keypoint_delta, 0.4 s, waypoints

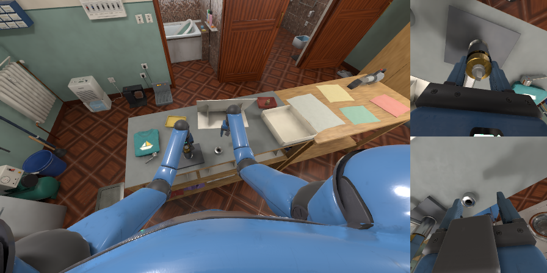R 154 758 523, 0 100 0, 99 0 -15, 75. L -120 774 431, 0 100 0, -92 0 -39, 48. Base. Camera 899, 0 83 56, 100 0 0

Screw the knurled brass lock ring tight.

R450558454499500501499500501 L500499500511501557488501448 B500500500
